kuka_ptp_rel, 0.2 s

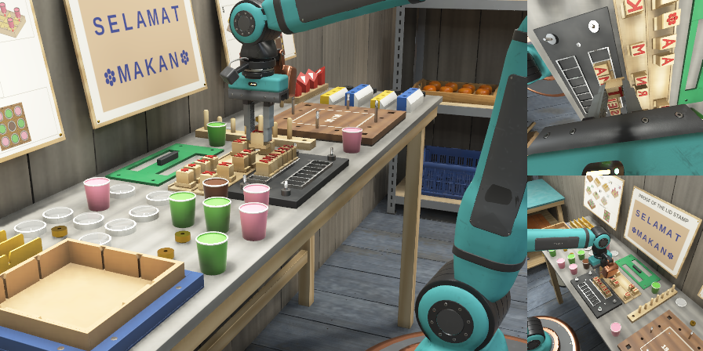R joints 10 -15 121 -1 74 83, 487 -81 97, 0 -1 -100, 100 -6 0, 27. Camera -34 1165 455, 36 -88 -31, -93 -38 -1

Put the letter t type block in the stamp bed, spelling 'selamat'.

PTP_REL {A1 -3.40, A2 -1.24, A3 1.25, A4 -0.01, A5 0.02, A6 3.40}
GRIP(18.1)
